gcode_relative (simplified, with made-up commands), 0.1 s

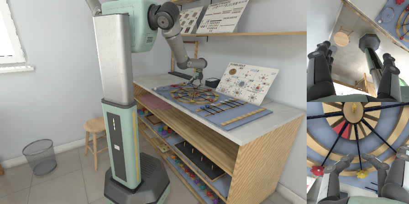R 627 -250 858, -3 12 -99, -22 97 12, 17, tips 0 -19 145, 23 100 132, 0 16 146, -23 99 133. L 410 331 1314, 0 0 -100, 0 -100 0, 126, tips 0 76 145, 23 -74 147, 0 -74 147, -23 -74 147. Base. Camera -786 -691 1308, 78 50 -38, 54 -84 -2

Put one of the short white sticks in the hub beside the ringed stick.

T1 G91 G1 X-5.0 Y-16.8 Z3.5 A0.0 B-0.1 C-6.5 S17.7
